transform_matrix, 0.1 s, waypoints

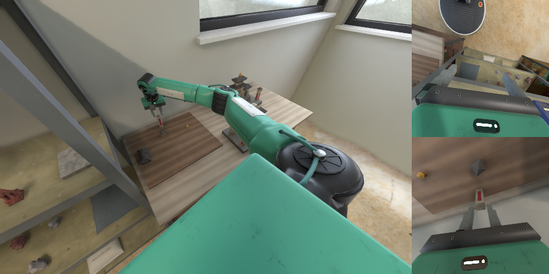R 786 -260 962, 17 -5 -98, 27 96 0, 32. L 315 280 1222, 0 0 -100, 0 100 0, 110. Base. Head -41 48. Camera 114 -51 1477, 50 -44 -75, -66 -75 0
right matrix: -0.948 0.269 0.169 0.786 0.264 0.963 -0.049 -0.260 -0.176 -0.001 -0.984 0.962; gripper: 0.032
left matrix: -1.000 -0.002 -0.004 0.315 -0.002 1.000 0.000 0.280 0.004 0.000 -1.000 1.222; gripper: 0.110
base: 0.000 0.000 0.000
head: -0.718 0.840

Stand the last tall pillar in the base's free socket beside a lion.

right matrix: -0.947 0.270 0.172 0.787 0.266 0.963 -0.050 -0.260 -0.179 -0.002 -0.984 0.935
left matrix: -1.000 -0.001 -0.001 0.316 -0.001 1.000 0.001 0.280 0.001 0.001 -1.000 1.222
base: 0.000 0.000 0.001
head: -0.715 0.840
